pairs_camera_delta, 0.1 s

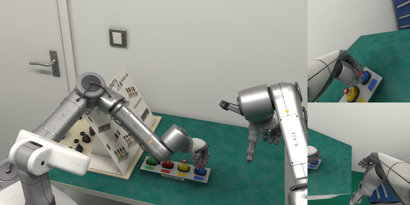R 308 132 1049, 0 86 50, 68 -37 64, 104, tips 9 -10 133, 25 112 135, 7 113 135, -11 113 131. L 177 241 1378, 9 81 57, -67 48 -58, 7, tips 17 -40 134, 26 -66 136, 7 -60 135, -11 -46 60. Base. Camera 959, 0 -86 -50

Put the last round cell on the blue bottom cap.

R: position x=+0 y=+0 z=+0 rotation rx=-0.1 ry=+0.0 rz=+0.0 thumb thumb_x=+0 thumb_y=+0 thumb_z=+0 | L: position x=+0 y=+1 z=+0 grip=+2 thumb thumb_x=+0 thumb_y=+1 thumb_z=+0 index index_x=+0 index_y=+0 index_z=+0 middle middle_x=+0 middle_y=-2 middle_z=+0 ring ring_x=+0 ring_y=+1 ring_z=+1 | base forward=+0 left=+0 turn_left=+0.0
